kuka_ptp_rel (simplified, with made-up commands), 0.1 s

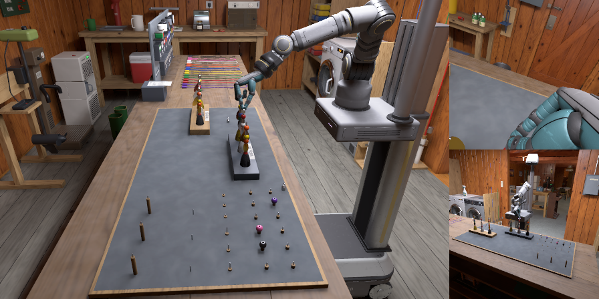R joints -82 40 -68 99 66 29 4, 533 289 192, 8 45 -89, 98 -18 0, 0, tips 13 34 104, 15 42 105, 5 37 53. Torso joints 582. Base. Camera 638 1229 535, -5 -88 -46, -100 5 0

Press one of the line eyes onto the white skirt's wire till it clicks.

PTP_REL {A1 -0.41, A2 -0.25, A3 -0.59, A4 -0.04, A5 -0.56, A6 0.36, A7 0.45}
